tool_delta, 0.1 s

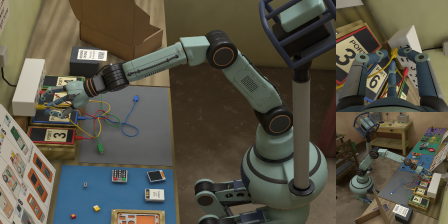R -297 1099 1415, -87 48 -8, -32 -43 84, 26, tips 0 -19 146, 20 12 147, -17 10 147. Base. Camera 1227, 6 61 79, 100 -9 0

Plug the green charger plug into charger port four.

R504501492500500500497t500500500i497499499m500500500 B500500500
